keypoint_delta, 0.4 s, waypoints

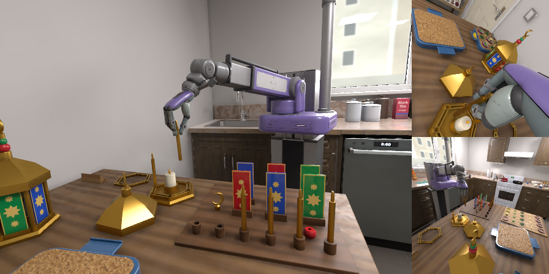R -96 110 716, 0 100 0, -88 0 -48, 0, tips 15 42 121, 21 63 123, 4 51 121, -12 52 120, -27 54 107. Base. Camera 1200, -1 19 98, 100 6 0

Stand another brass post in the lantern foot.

R445480614500499499500499500t502509497i500492498m500500500r500500500l500500500 B500500500
